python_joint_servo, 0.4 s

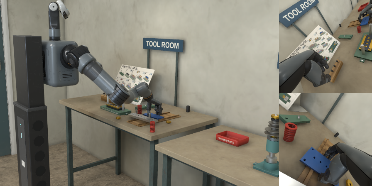R joints 23 47 -43 98 20 -56 52, 613 -224 825, 3 0 -100, 100 1 3, 53, tips 16 11 124, 27 81 125, 6 81 124, -13 42 58. L joints 14 56 4 106 69 -79 -10, 570 390 1013, -1 0 -100, -89 46 0, 18, tips 17 -30 123, 25 -64 124, 6 -64 125, -13 -40 67. Torso joints 686. Base. Camera -764 -1735 1393, 63 75 -20, 77 -64 1
right.servo_j([0.394, 0.813, -0.756, 1.719, 0.344, -0.983, 0.899])
right.gripper.move(0.053)
right.move_thumb(0.016, 0.011, 0.124)
right.move_index(0.027, 0.081, 0.125)
right.move_middle(0.006, 0.081, 0.124)
right.move_ring(-0.013, 0.042, 0.058)
left.servo_j([0.237, 0.985, 0.072, 1.854, 1.196, -1.373, -0.176])
left.gripper.move(0.018)
left.move_thumb(0.017, -0.030, 0.123)
left.move_index(0.025, -0.064, 0.124)
left.move_middle(0.006, -0.064, 0.125)
left.move_ring(-0.013, -0.040, 0.067)
torso.move(0.686)
base.move(0.000, 0.000, 0.000)

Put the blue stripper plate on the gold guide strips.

right.servo_j([0.432, 0.876, -0.720, 1.843, 0.417, -1.093, 0.903])
right.gripper.move(0.039)
right.move_thumb(0.020, 0.053, 0.112)
right.move_index(0.025, 0.059, 0.121)
right.move_middle(0.006, 0.060, 0.118)
right.move_ring(-0.013, 0.042, 0.056)
left.servo_j([0.235, 0.986, 0.075, 1.856, 1.198, -1.373, -0.176])
left.move_ring(-0.013, -0.040, 0.066)
